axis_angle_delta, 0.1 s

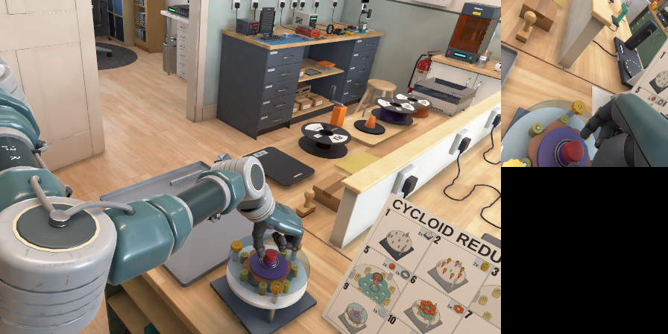R 426 -453 140, 0 0 -100, 94 -33 0, 19, tips 15 23 124, 15 71 126, 7 44 75, -10 40 66, -22 39 59. Base. Camera -46 -775 659, 65 56 -51, 70 -70 12

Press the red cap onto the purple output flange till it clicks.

position: 0.0 0.0 -1.1; rotation: -0.05 -0.92 0.39 0.1; gripper: 1.9; thumb: 0.0 0.0 0.0; index: 0.0 0.0 0.0; middle: 0.0 0.0 0.0; ring: 0.0 0.0 0.0; little: 0.1 0.0 -0.1
base: 0.0 0.0 0.0
